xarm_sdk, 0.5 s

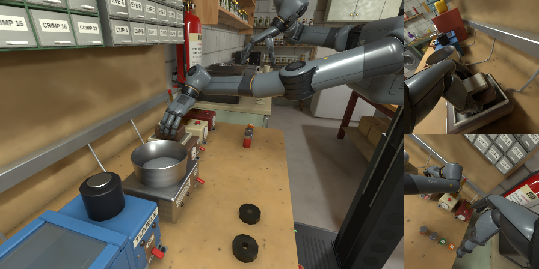R 488 -15 336, 0 0 -100, 100 0 0, 96, tips 17 -13 122, 29 106 124, 6 107 125, -18 107 121. L 768 249 116, 30 3 -95, 0 -100 -3, 64, tips 17 -7 124, 27 -88 125, 6 -88 124, -16 -88 121. Camera 443 871 420, 27 -86 -43, -95 -31 1
right.set_servo_cartesian([488.3, -15.0, 336.0, -179.9, 0.0, 90.1])
right.set_gripper_position(850)
right.move_thumb(16.8, -12.7, 121.9)
right.move_index(29.1, 105.9, 123.5)
right.move_middle(5.6, 107.0, 124.6)
right.move_ring(-18.0, 106.8, 121.1)
left.set_servo_cartesian([768.4, 248.8, 115.7, -178.0, -17.4, -0.7])
left.set_gripper_position(568)
left.move_thumb(16.6, -7.2, 123.8)
left.move_index(27.3, -87.7, 124.8)
left.move_middle(5.6, -88.0, 124.3)
left.move_ring(-16.3, -88.0, 121.1)

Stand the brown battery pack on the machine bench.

right.set_servo_cartesian([487.0, -15.3, 336.6, -180.0, 0.0, 90.1])
left.set_servo_cartesian([762.0, 248.2, 158.2, -177.9, -17.5, -0.8])
left.set_gripper_position(436)
left.move_thumb(19.3, -36.0, 119.8)
left.move_index(26.3, -72.4, 123.7)
left.move_middle(5.6, -78.7, 123.5)
left.move_ring(-16.3, -82.9, 121.0)
